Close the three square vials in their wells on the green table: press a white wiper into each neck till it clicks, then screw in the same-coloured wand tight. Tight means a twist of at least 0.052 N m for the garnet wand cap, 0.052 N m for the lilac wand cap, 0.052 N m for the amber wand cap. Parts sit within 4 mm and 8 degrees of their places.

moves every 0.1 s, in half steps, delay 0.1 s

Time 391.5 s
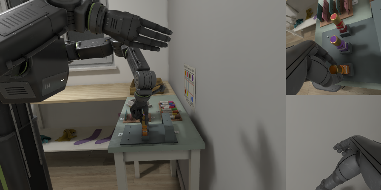C515 R506491362574520564558529424081t513490603i518589604m503590605r489590602l476588586e420513301 L496579423515596477553472420012t513478604i513445605m505463553r491464547l482465542e473497473

L494500498498376500500m500500501r500501501l500500501
L494498498500360500500t500502500m500501505r500500503l500501503e503512524
L496498496500354500500i500499500m500500505r500501503l501503503e502508528
L496498496500368500500m500500505r500501506l500501503
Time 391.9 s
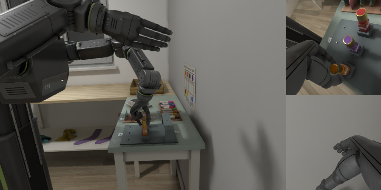C515 R506491362574520564558529424081t513490603i518589604m503590605r489590602l476588586e420513301 L496579423527596489589471464016t513480604i513441605m505463554r491465548l481465543e473498475

L498498498500388500500r500500504
L498498498498426500500r500500502l500500502
Lm500500502r500500502
L498498502500484500500
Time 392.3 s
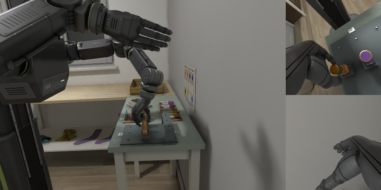C515 R506491362574520564558529424081t513490603i518589604m503590605r489590602l476588586e420514301 L496579423528596507593471525017t513481604i513440605m505463559r491465553l481466547e473498480

L498498502m500500502l501500501
Lm500500502r500500502l501500501
Ll500500501
Ll500500501
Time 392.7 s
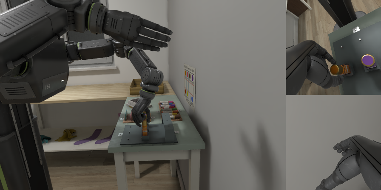C515 R506491362574520564558529424081t513490603i518589604m503590605r489590602l476588586e420514301 L496579423527596509591471531017t513481604i513440605m505463561r492466555l482467548e473498481

Lt500496500i500505500m500500501l500500502
L498500504498502500500
Li500505500
L498500504500504500500t500497500i500505500
Lt500497500i500505500
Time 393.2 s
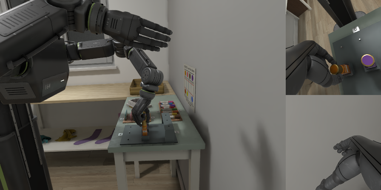C515 R506491362574520564558529424081t513490603i518589604m503590605r489590602l476588586e420514301 L496579423527596509591472531011t513478604i513444605m505464562r492466556l482467550e473498481

L498498502500504500500t500501500i500502500
Lt501495499i501505498m500500499r500500499l500500499
L498500502500504500500t501489497i502510496m500500497r500500497l500500498
L498500504500516500500t501485496i502514495l501500498
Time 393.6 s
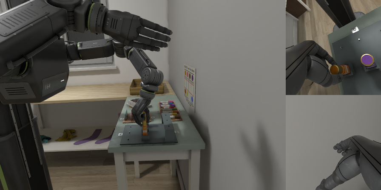C515 R506491362574520564558529424081t513490603i518589604m503590605r489590602l476588586e420514301 L496579423527596508591472529011t513478604i513446606m505464562r492466556l482467550e473498481

L498498504500538500500i502513496m500500497l501500498
L498498504500560500500t501486496m500500497r500500498l501499498
L498498506500576500500r500500498e501508476
L498498506500578500500m500500497r500500498l500500498
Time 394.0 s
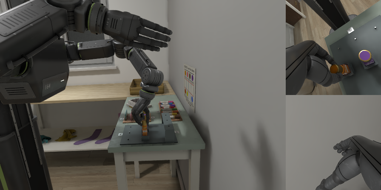C515 R506491362574520564558529424081t513490603i518589604m503590605r489590602l476588586e420514301 L496579423528596504595472514008t513476604i513447605m505463559r492466553l482467548e473499480

L498498506500572500500i502514495r500500498l500500498
L498500504500562500500e499498480
L500500504500554500500t498487496m500500498r500500498l500500498
L500498504500540500500
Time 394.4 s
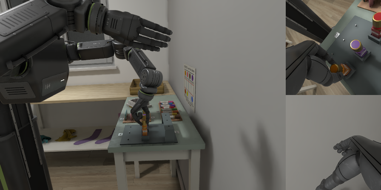C515 R506491362574520564558529424081t513490603i518589604m503590605r489590602l476588586e420513301 L496579423527596493593472476008t515475604i513447605m505463556r492466550l482466545e473500477

hold
Lt497488496m500499498r500499498l500499499
hold
hold
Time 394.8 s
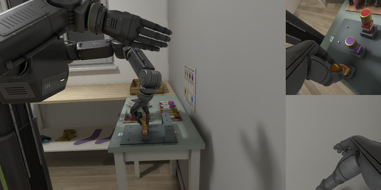C515 R506491362574520564558529424081t513490603i518589604m503590605r489590602l476588586e420513301 L496579423525596488588472461008t516475604i513447605m505463554r492466549l482467544e473499476

Lt495488496r500499499l500499499
Lt496491497i502511497
Lt499497499i501504499
L498500504500498498500t500501500i500499500r500501500l500501501
L498500502500496498500t500501500i500499500
L498496502500494498500t500502500i500498500
